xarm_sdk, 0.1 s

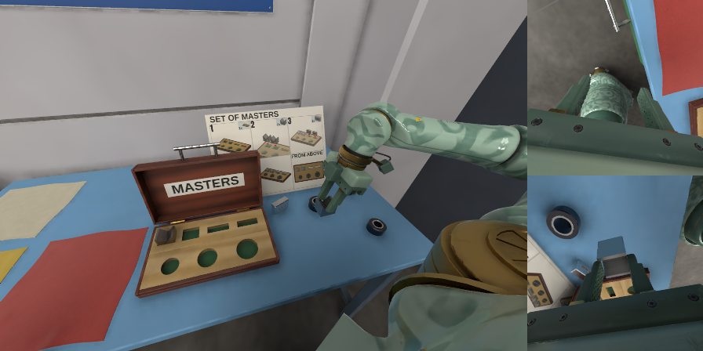R 342 -384 921, 10 23 -97, -91 42 0, 36. L 405 289 909, 1 -1 -100, 51 -86 1, 70. Base. Head -38 38. Camera 190 -53 1261, 62 -48 -62, -62 -79 0
right.set_servo_cartesian([341.9, -384.0, 920.6, 179.7, 14.6, -114.8])
right.set_gripper_position(276)
left.set_servo_cartesian([405.2, 289.4, 908.6, 179.2, -0.4, 30.8])
left.set_gripper_position(537)
base.move(0.0, 0.0, 0.0)
head.move(-38.0, 38.0)

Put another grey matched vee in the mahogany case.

right.set_servo_cartesian([372.2, -351.0, 918.2, 179.9, 13.2, -112.3])
right.set_gripper_position(197)
left.set_servo_cartesian([405.0, 289.7, 908.6, 179.2, -0.3, 30.8])
base.move(0.0, -0.1, 0.0)
